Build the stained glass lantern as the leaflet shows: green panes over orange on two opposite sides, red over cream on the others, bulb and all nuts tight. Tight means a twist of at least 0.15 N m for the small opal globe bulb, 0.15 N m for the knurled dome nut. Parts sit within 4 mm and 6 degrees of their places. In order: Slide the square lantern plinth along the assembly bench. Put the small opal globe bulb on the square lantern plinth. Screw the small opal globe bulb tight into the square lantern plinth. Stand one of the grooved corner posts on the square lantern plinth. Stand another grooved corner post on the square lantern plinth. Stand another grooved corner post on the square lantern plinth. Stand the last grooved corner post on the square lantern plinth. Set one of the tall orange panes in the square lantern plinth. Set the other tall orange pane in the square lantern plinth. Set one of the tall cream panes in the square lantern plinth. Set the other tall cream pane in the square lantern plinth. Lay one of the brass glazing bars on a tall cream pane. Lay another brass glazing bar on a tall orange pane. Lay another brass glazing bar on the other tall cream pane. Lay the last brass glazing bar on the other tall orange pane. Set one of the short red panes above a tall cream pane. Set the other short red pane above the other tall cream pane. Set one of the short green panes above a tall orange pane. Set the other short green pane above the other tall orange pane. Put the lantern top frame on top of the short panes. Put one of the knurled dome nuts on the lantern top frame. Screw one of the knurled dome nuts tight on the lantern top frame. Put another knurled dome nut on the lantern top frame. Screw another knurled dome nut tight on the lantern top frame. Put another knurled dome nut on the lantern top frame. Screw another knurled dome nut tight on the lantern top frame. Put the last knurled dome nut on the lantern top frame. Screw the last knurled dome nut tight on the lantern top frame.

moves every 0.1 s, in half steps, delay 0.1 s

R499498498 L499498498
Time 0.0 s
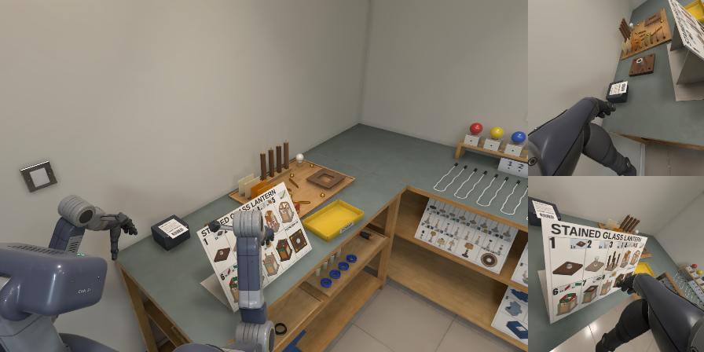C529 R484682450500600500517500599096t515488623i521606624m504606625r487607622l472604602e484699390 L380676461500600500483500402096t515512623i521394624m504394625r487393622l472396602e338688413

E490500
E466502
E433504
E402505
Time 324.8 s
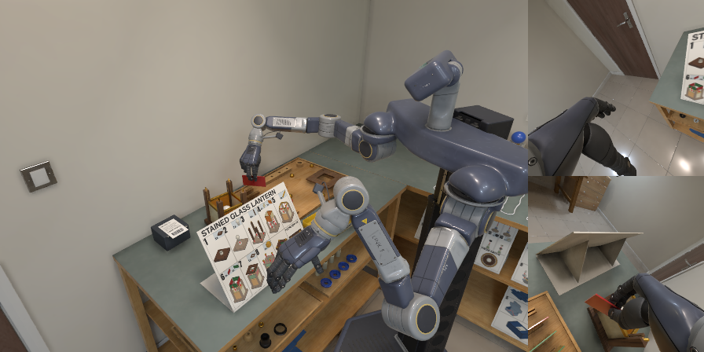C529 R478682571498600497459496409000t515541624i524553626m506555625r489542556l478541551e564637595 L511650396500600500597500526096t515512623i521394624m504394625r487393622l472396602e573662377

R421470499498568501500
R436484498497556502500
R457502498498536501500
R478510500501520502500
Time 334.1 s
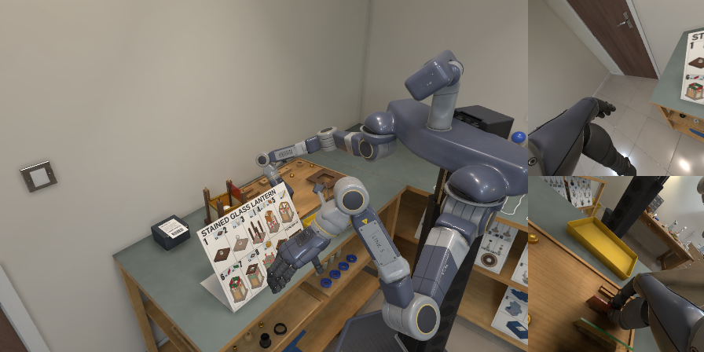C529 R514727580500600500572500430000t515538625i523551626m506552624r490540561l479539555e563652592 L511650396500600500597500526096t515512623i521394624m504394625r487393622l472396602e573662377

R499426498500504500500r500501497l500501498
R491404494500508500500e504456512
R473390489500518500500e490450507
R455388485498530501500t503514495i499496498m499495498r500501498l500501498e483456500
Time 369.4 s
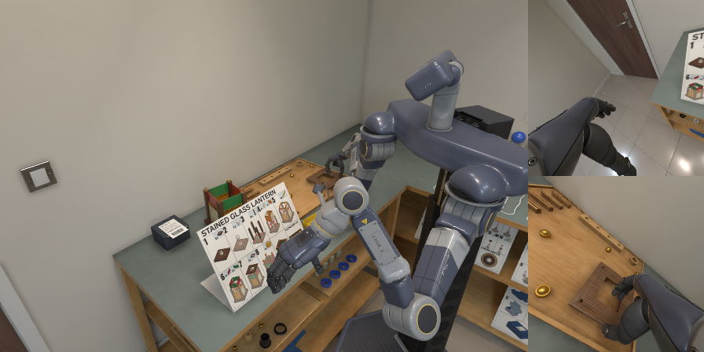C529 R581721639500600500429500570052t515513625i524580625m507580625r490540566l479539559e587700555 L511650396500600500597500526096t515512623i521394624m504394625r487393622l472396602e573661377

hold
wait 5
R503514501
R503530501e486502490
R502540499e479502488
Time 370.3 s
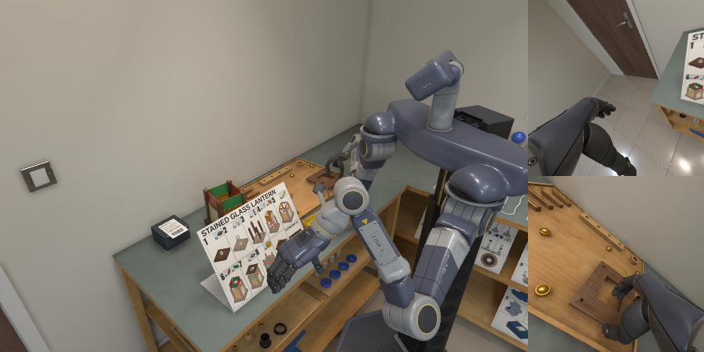C529 R581723639500600500429500570052t515513625i524580625m507580625r490540566l479539559e587700555 L511650396500600500597500526096t515512623i521394624m504394625r487393622l472396602e573661377

R501542497t500506500i500496500m500496500e484502487
R502534499t500507500i500488500m500488500e492504488
R503522501
R503510501t500505500i500495500m500495500
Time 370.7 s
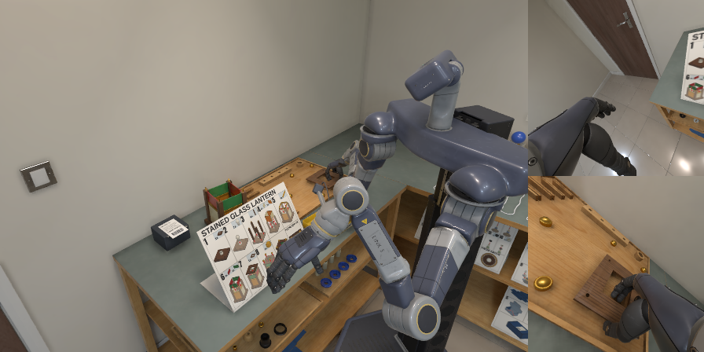C529 R581731639500600500429500570043t515518625i524576625m507575625r490540566l479539559e584700553 L511650396500600500597500526096t515512623i521394624m504394625r487393622l472396602e573661377

Rt500501500
Rt500507499i499498500m499497499r500500499
R502500499t501514497i499493499m499493498r500500497l500500498
Rt501518496i499491498m499491497
Rt501516496r500500497l501500497
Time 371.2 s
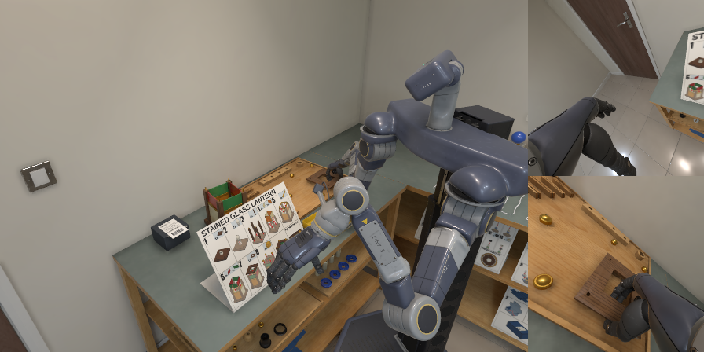C529 R581732639500600500429500570035t515520624i524570626m506570625r490540565l479539559e584701552 L511650396500600500597500526096t515512623i521394624m504394625r487393622l472396602e573661377

Rt501518496i499490498m500490497r500500497
Rr500500497l501501498
Rr500500497l500500498
hold
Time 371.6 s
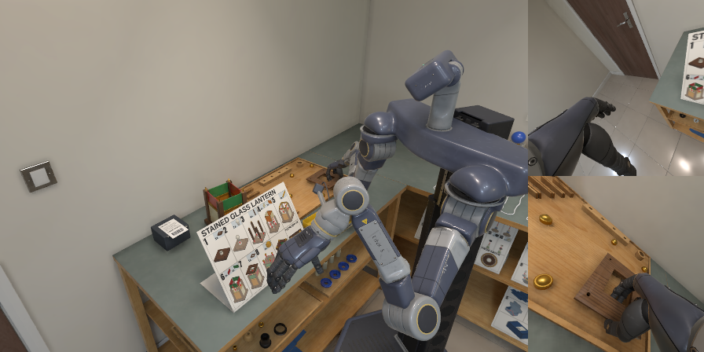C529 R581732639500600500429500570034t515521624i524569626m506570625r491540561l479540555e584701552 L511650396500600500597500526096t515512623i521394624m504394625r487393622l472396602e573661377

R502496499r500500497l500500498
R502478499
R499458498
R484442491500494500500r499501499l500501498
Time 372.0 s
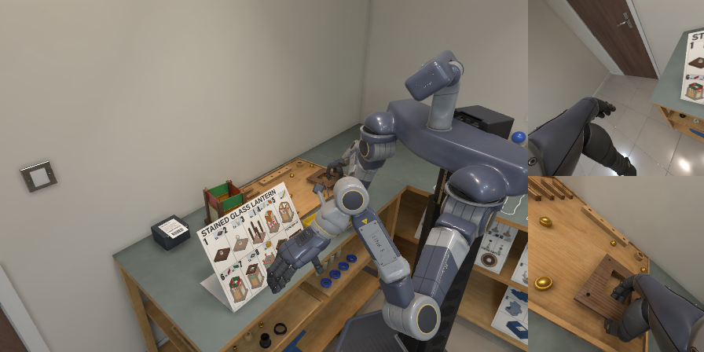C529 R581729639500600500429500570034t515521624i524569626m506570625r491540558l479540553e584700553 L511650396500600500597500526096t515512623i521394624m504394625r487393622l472396602e573661377

R466434480500488500500
R441430468500480500500
R420430455500474500500r500502499l500501499
R408436447498468501500
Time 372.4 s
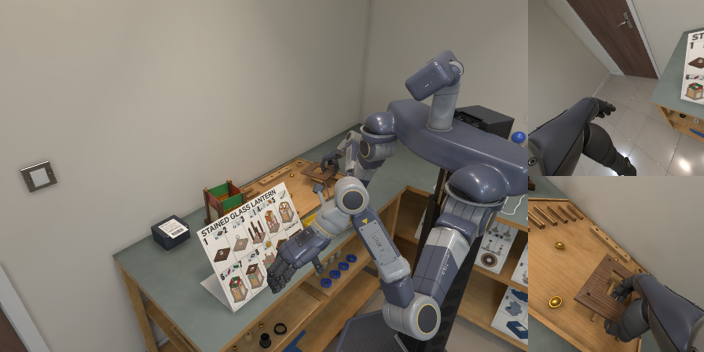C529 R573717635500600500423500564034t515521624i524569626m506570625r490541557l479541551e582699554 L511650396500600500597500526096t515512623i521394624m504394625r487393622l472396602e573661377

R401442445498466501500
R398448444499466503500
R395452444499466503500
R394456442498464501500
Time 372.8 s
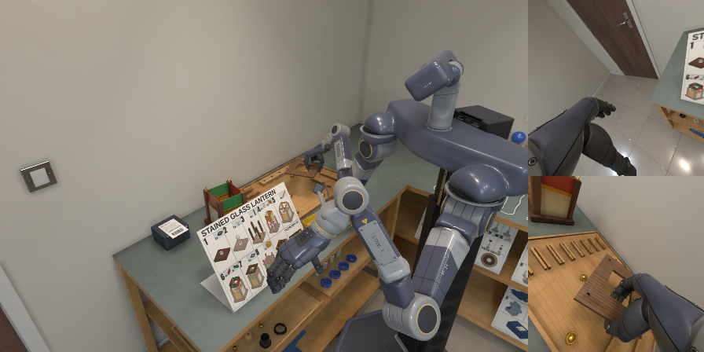C529 R549703621500600500408500540034t515521624i524569626m506570625r490542556l478541551e578699554 L511650396500600500597500526096t515512623i521394624m504394625r487393622l472396602e573661377

R394460442498464501500
R394462442499464503500
R394462442499464503500
R394464442499464503500
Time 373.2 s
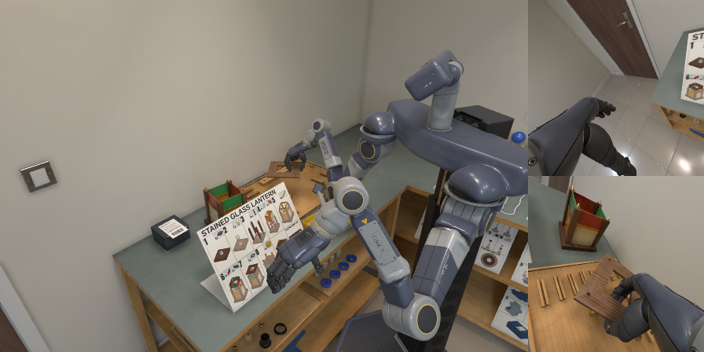C529 R525695608500600500401500513034t515521624i524569626m506570625r490542556l478541551e570696556 L511650396500600500597500526096t515512623i521394624m504394625r487393622l472396602e573661377

R394466442499464503500
R393470440499464503500
R393470440499464503500
R392472439499464503500
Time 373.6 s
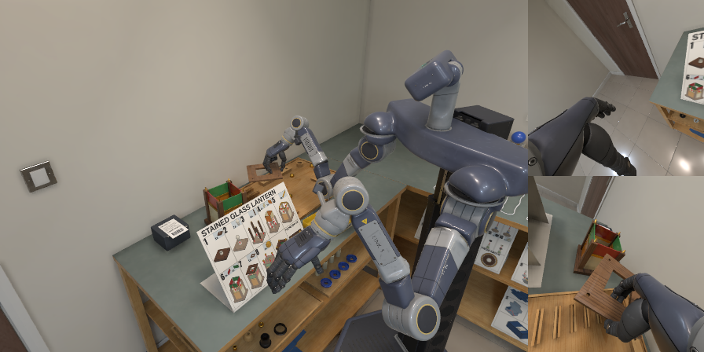C529 R504689596500600499401499488034t515521624i524569626m506570625r490542556l478541551e560690558 L511650396500600500597500526096t515512623i521394624m504394625r487393622l472396602e573661377

R390474440501464502500
R391478441501464502500
R393482440499464503500
R404488445501468504500
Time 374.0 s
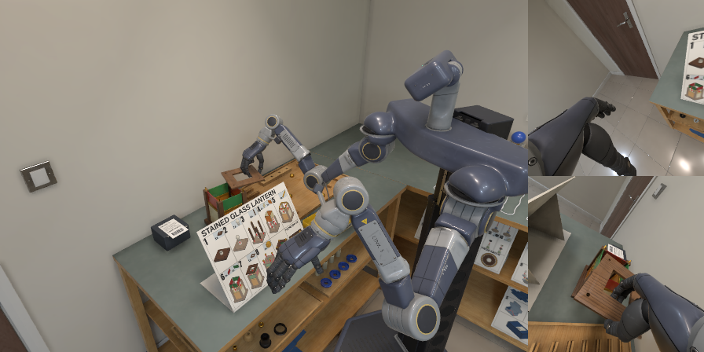C529 R476683581500600499409500458034t515521624i524569626m506570625r490542556l478541551e547680559 L511650396500600500597500526096t515512623i521394624m504394625r487393622l472396602e573661377

R418494455501472504500
R441502468499480503500
R465508481499488503500
R487508492
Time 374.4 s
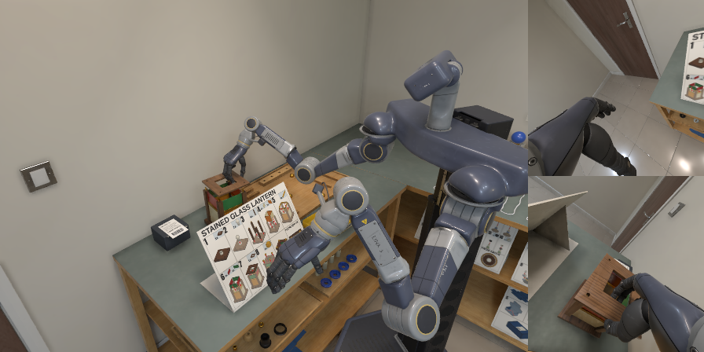C529 R460683571500600499419499442034t515521624i524569626m506570625r490542556l478541551e538670558 L511650396500600500597500526096t515512623i521394624m504394625r487393622l472396602e573661377

R499502498
hold
hold
hold
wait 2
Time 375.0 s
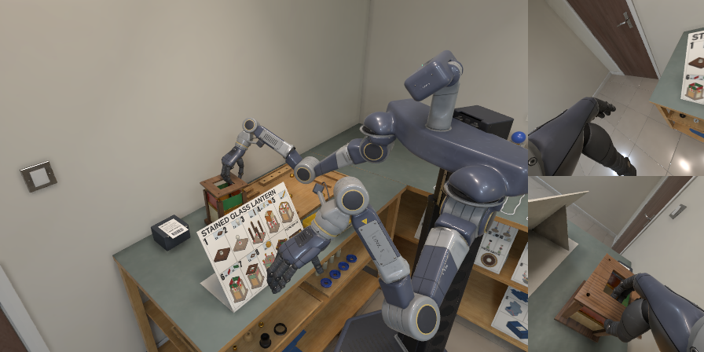C529 R459684571499600499419498441034t515521624i524569626m506570625r490542556l478541551e537669557 L511650396500600500597500526096t515512623i521394624m504394625r487393622l472396602e573661377

R503500498
R503504498
R503506498498502501500
R503506498
R502506499
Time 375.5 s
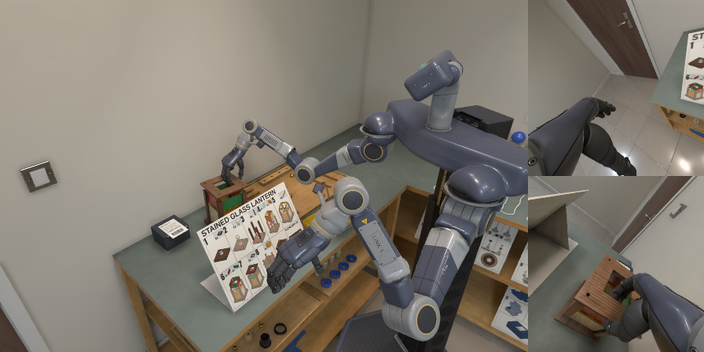C529 R459685571498600498419498442034t515521624i524569626m506570625r490542556l478541551e537670557 L511650396500600500597500526096t515512623i521394624m504394625r487393622l472396602e573661377

R502508499
R503508498
R503508498
R502506499
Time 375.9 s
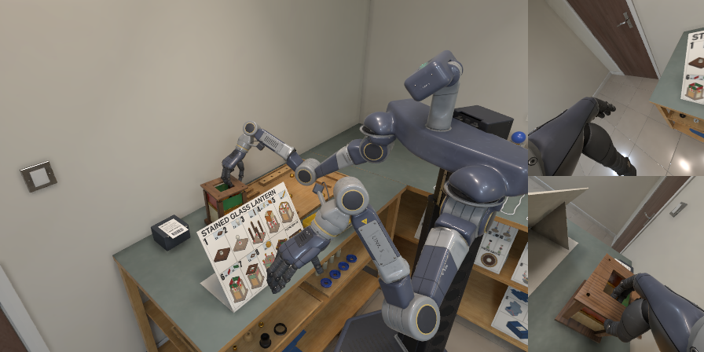C529 R459687571498600498419497442034t515521624i524569626m506570625r490542556l478541551e538671557 L511650396500600500597500526096t515512623i521394624m504394625r487393622l472396602e573661377

R503506501
R503508501t503518496r500501499
R503508498
R503506498
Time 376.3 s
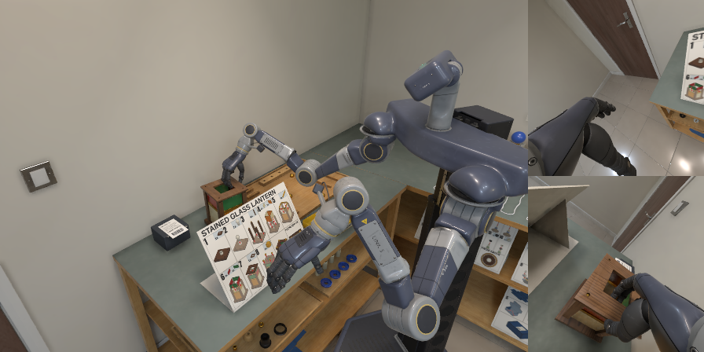C529 R459690571498600498419497442034t515521624i524569626m506570625r490542556l478541551e539672556 L511650396500600500597500526096t515512623i521394624m504394625r487393622l472396602e573661377

R502506499
R503506501
hold
hold
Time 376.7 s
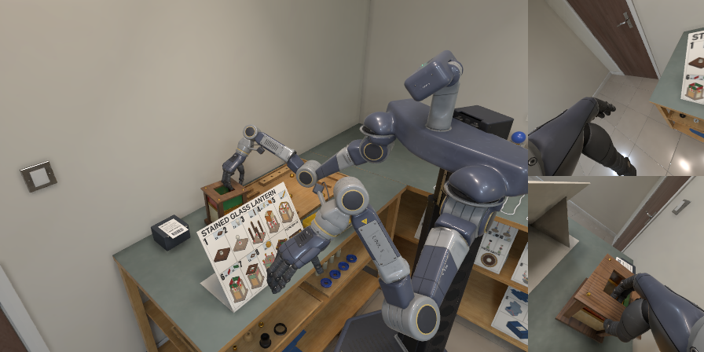C529 R459691571498600498419497442034t516521624i524569626m506569625r490543556l478541551e539673556 L511650396500600500597500526096t515512623i521394624m504394625r487393622l472396602e573661377

R502498499t501514497i499493498m500493498
Rt500505499i500498499m500498499
R502496499t500499500i500501500m500501500
Rt500498500i500502500m500502500
Rt500497500i500503500m500503500
R503494498t500496500i500504500m500504500
R503482498t500494500i500508500m500508500r500498504l500499504
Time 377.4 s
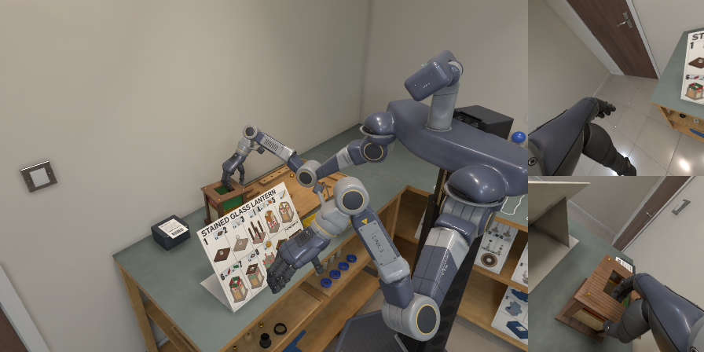C529 R459691571498600498419497442040t515518624i524573626m507573626r490543556l478541551e539673556 L511650396500600500597500526096t515512623i521394624m504394625r487393622l472396602e573661377

R503464498t500497500l500499503
R503444501i500504500r500498507l501498506
R503428501l500499503
R503424498r500500504
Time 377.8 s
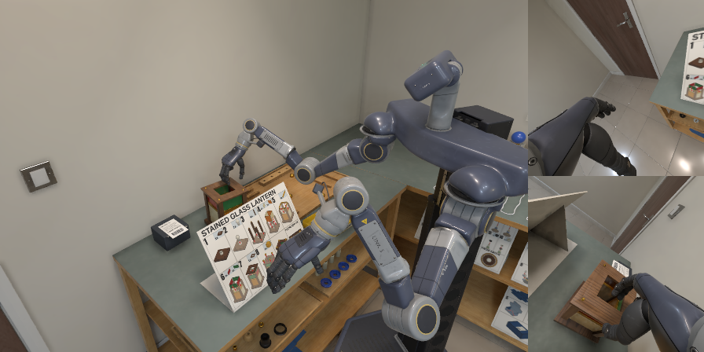C529 R459684571498600498419497442051t515514624i524579626m507580626r490541560l478540554e537670557 L511650396500600500597500526096t515512623i521394624m504394625r487393622l472396602e573661377

R503426498r500500502l500500502
R502440499r500500502
R502458499r500500502
R502478499l501500502
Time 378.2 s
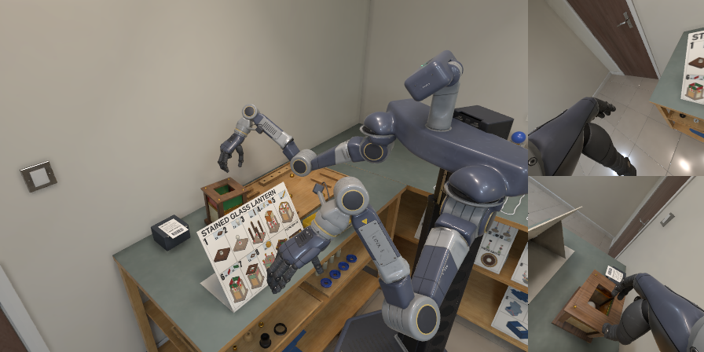C529 R459668571498600498419497442051t515514624i524579626m507580626r490540565l478539558e533662559 L511650396500600500597500526096t515512623i521394624m504394625r487393622l472396602e573661377

hold
R504498499
R504498499
hold
R503496498503502501500
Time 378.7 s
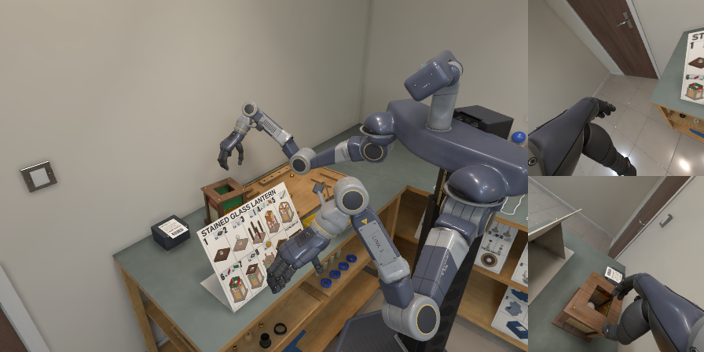C529 R459666571498600498419497442051t515514624i524579626m507580626r490541566l479539560e533660559 L511650396500600500597500526096t515512623i521394624m504394625r487393622l472396602e573661377

R505492497503506501500e508504512
R507486493503512501500e516508520
R513486486503516501500e522512524
R515490473503516501500e527516525
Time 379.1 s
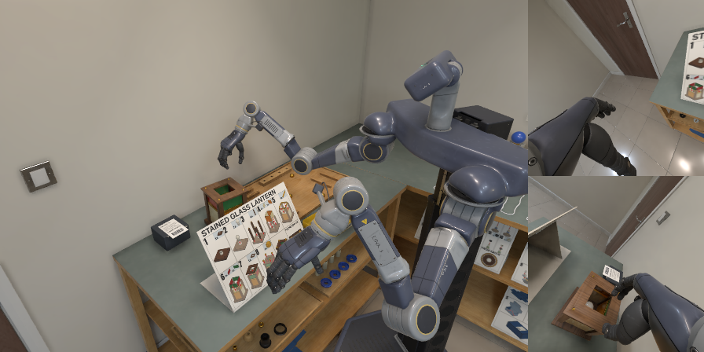C529 R459664570498600500415498447051t515514624i524579626m507580626r490541566l479539560e534661562 L511650396500600500597500526096t515512623i521394624m504394625r487393622l472396602e573662377

R518496459500516500500e528518527
R519502450499512498500e527516525
R519508453498506497500e524510520
R515508465498504497500e516506513
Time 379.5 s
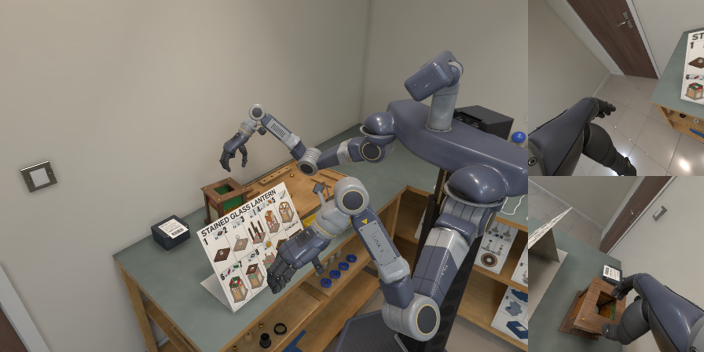C529 R463664561499600501410499456051t515514624i524579626m507580626r490541566l479539560e541665568 L511650396500600500597500526096t515512623i521394624m504394625r487393622l472396602e573662377

R511504480e506504505
hold
hold
hold
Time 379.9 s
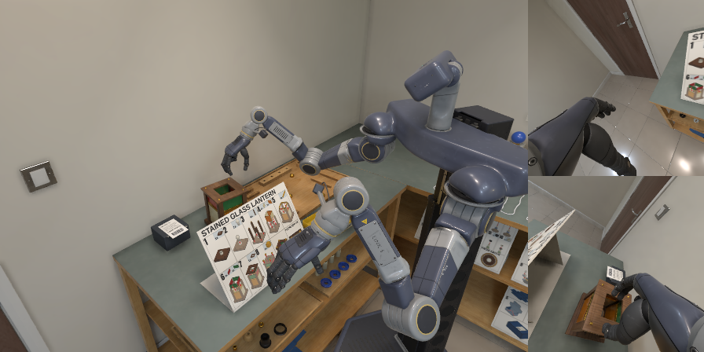C529 R465666557500600500410500457051t515514624i524579626m507580626r490541566l479539560e543666569 L511650396500600500597500526096t515512623i521394624m504394625r487393622l472396602e573662377

hold
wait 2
R514506517500508500500t500505500i500495500m500495500
R525516536500518500500
R537526557498530501500t500505500i500494500m500494500
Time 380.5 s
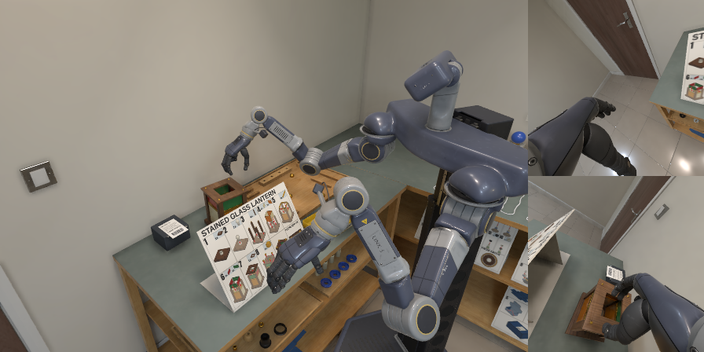C529 R465666559500600501409500459049t515515624i524578626m507579626r490541566l479539560e544667570 L511650396500600500597500526096t515512623i521394624m504394625r487393622l472396602e573661377

R547532575498538501500t500504500i500494500m500494500
R555538586500544500500t499504500i500496500
R558542591502548499500t499504500
R561542594500550500500t500502500i500498500m500498500
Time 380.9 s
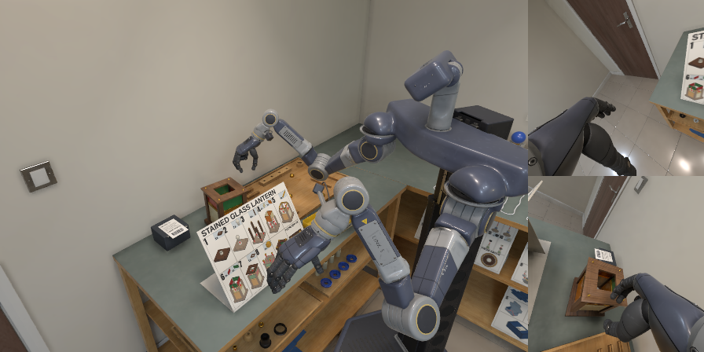C529 R473672572500600499402500481037t516520624i524572626m507572626r490541566l479539560e554676572 L511650396500600500597500526096t515512623i521394624m504394625r487393622l472396602e573662377

R561544594500550500500t501507499i499496499m499496499r500500498l500500498
R560544594502550499500t500501500i499500500m499500500r500499500l500499500
R560544594502550499500i500501500m500501500l500500501e545526495
R560544594500550500500r500500501l500500501e543522495
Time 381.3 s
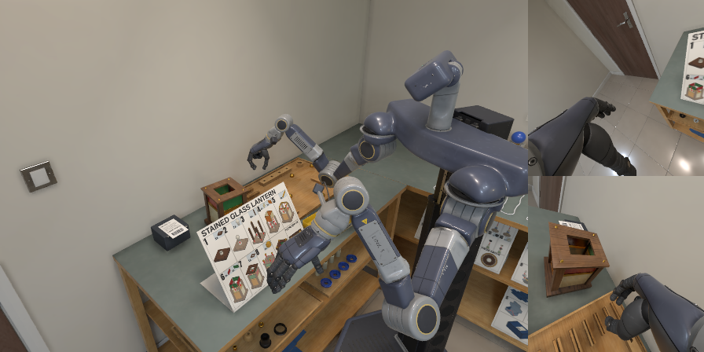C529 R487684596500600500403500524027t515526624i523568625m506568625r490540565l479539559e566684571 L511650396500600500597500526096t515512623i521394624m504394625r487393622l472396602e573662377

R560546594500548500500
R560546594502548499500
R559546593502550499500
R559548593502550499500
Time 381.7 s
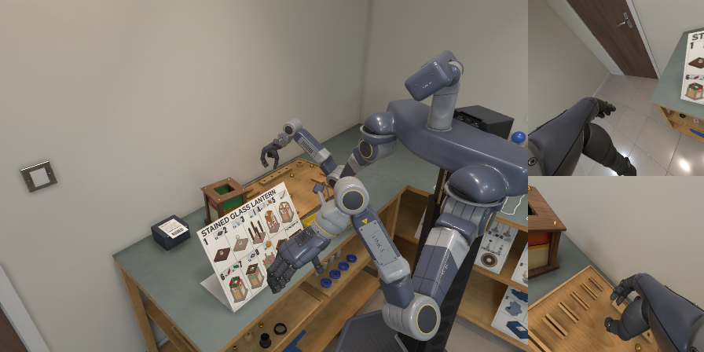C529 R498693615500600499416500555031t515524624i524570625m506570625r490540566l479539560e574689570 L511650396500600500597500526096t515512623i521394624m504394625r487393622l472396602e573661377

R559548593503548501500
R559548593503548501500
R559550593500550500500
R557552589500548500500
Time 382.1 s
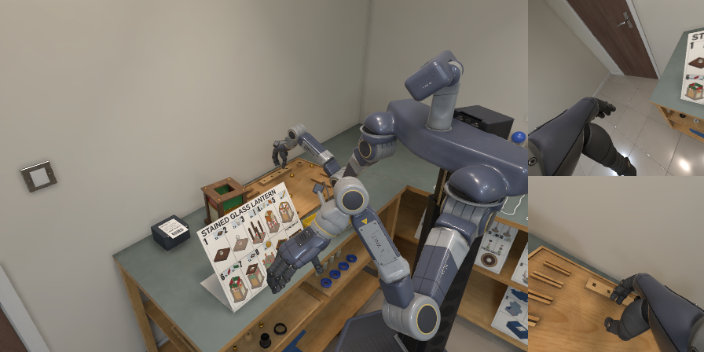C529 R511704636500600500442500582031t515523624i524570625m506570625r490540566l479539560e577690569 L511650396500600500597500526096t515512623i521394624m504394625r487393622l472396602e573661377

R556552588503546501500e504486519
R549548578503540501500
R539544563502534499500
R526536541502524499500
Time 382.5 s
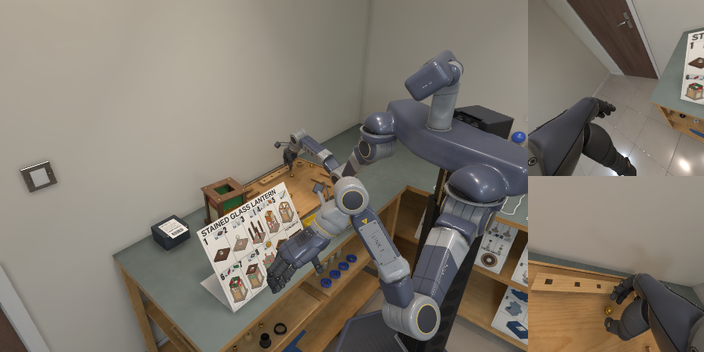C529 R524717658500600500478500598031t515523624i524570625m506570625r490540566l479539560e577687573 L511650396500600500597500526096t515512623i521394624m504394625r487393622l472396602e573661377

R516526523503514501500
R507514510
hold
hold
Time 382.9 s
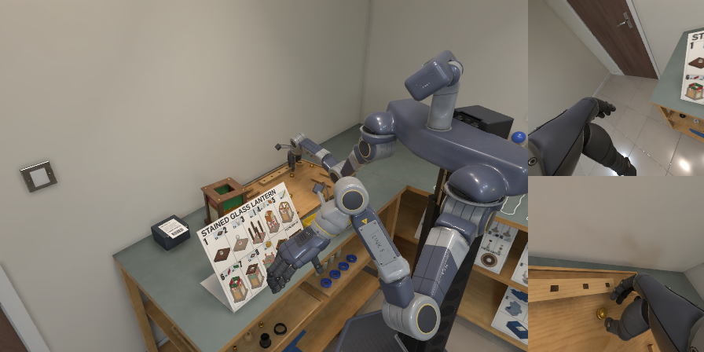C529 R528724665500600500490500600031t515523624i524570625m506570625r490540566l479539560e576685575 L511650396500600500597500526096t515512623i521394624m504394625r487393622l472396602e573662377

hold
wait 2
R501496497
hold
hold
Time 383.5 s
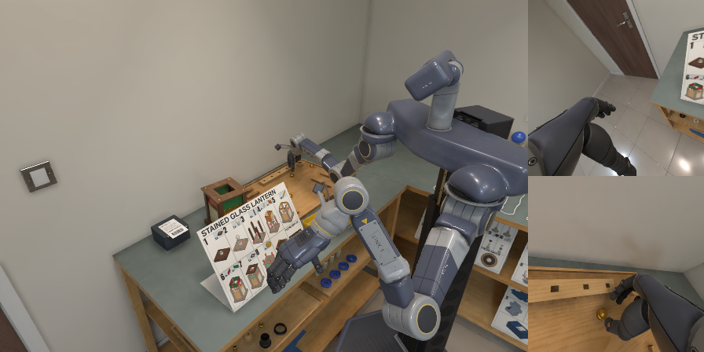C529 R527723665500600501490499600031t515523624i524570625m506570625r490540566l479539560e576685575 L511650396500600500597500526096t515512623i521394624m504394625r487393622l472396602e573661377

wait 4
R503514498498500501500
R504528499
R503538501
R502542499t500504500i500496500m500496500
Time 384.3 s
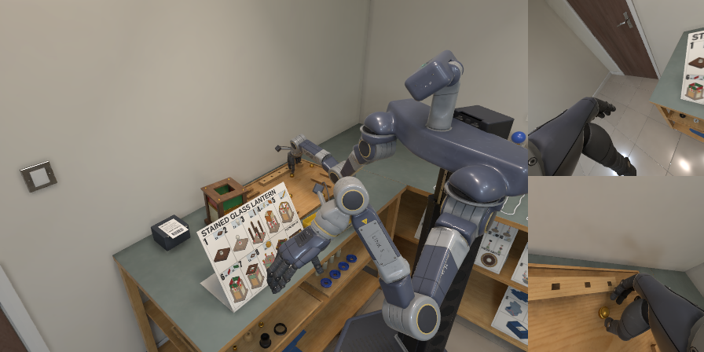C529 R527726664500600500490500600031t515523624i524570625m506570625r490540566l479539560e576685575 L511650396500600500597500526096t515512623i521394624m504394625r487393622l472396602e573661377

R502536496t500505500i500495500m500495500
R503522498t500505500i500495500m500495500
R502508499500500500500t500504500i500495500m500495500
Rt500504500
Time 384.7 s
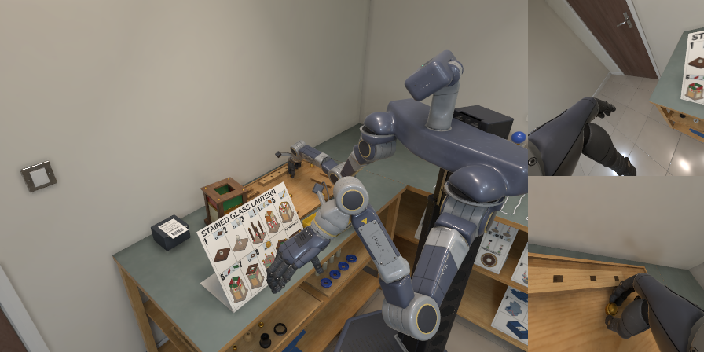C529 R528734665500600500490500600023t515528624i524565625m506565625r490540566l479539560e576686574 L511650396500600500597500526096t515512623i521394624m504394625r487393622l472396602e573661377

Rt500503499i500498499m500499499
Rt501507498i499497499m500498499r500500498l500500498
Rt501511497i499495498m500496498r500500497l501500497
hold
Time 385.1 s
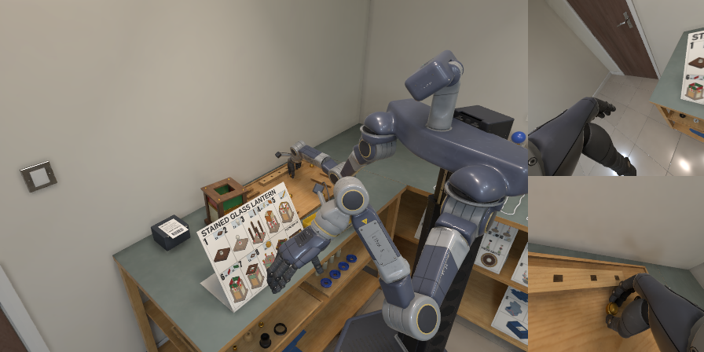C529 R527735664500600499490500600020t515529624i524564625m506564625r490540566l479539559e576686574 L511650396500600500597500526096t515512623i521394624m504394625r487393622l472396602e573661377

Rt501511497i499494498m499494498r500500497l501501497
Rr500500497
Rl500500498
Rm500495498r500500497l500500498
